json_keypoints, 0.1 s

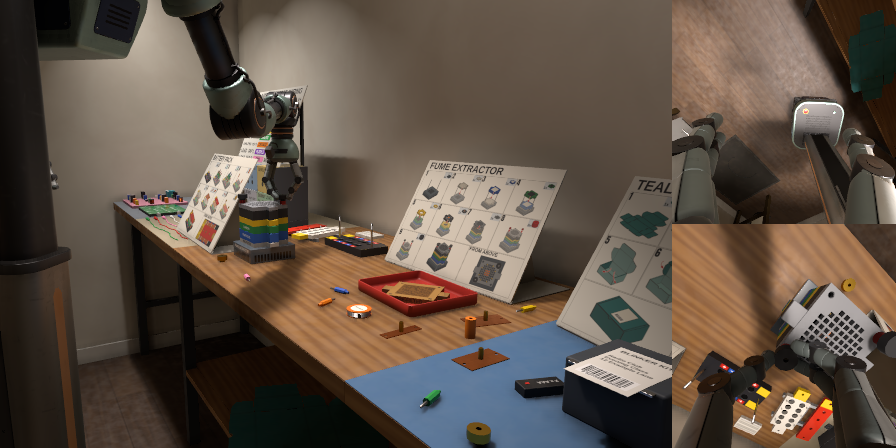R 570 -286 177, 0 0 -100, 19 98 0, 16, tips 0 -17 145, 12 16 146, -12 17 146. L 367 309 222, 0 0 -100, 0 -100 0, 126, tips 0 75 145, 12 -74 147, -12 -74 147. Base. Camera -796 -615 350, 97 13 -18, 14 -99 0
{"right": {"points": [570.5, -285.8, 297.5, 566.9, -303.4, 177.5, 573.6, -267.8, 177.5], "thumb": [0.0, -17.2, 145.0], "index": [11.5, 15.5, 146.2], "middle": [-11.5, 16.8, 146.5]}, "left": {"points": [367.3, 309.2, 341.6, 367.0, 236.0, 221.7, 367.0, 382.1, 221.5], "thumb": [0.0, 75.1, 145.4], "index": [11.5, -74.1, 146.5], "middle": [-11.5, -74.1, 146.5]}, "base": [0.0, 0.0, 0.000]}

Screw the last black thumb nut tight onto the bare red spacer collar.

{"right": {"points": [570.6, -285.6, 297.5, 563.5, -293.4, 177.5, 577.3, -277.4, 177.5], "thumb": [0.0, -5.4, 140.1], "index": [11.5, 5.9, 143.2], "middle": [-11.5, 6.7, 143.0]}, "left": {"points": [367.3, 309.1, 341.5, 367.2, 236.0, 221.5, 367.2, 382.1, 221.4]}, "base": [0.0, 0.2, 0.000]}
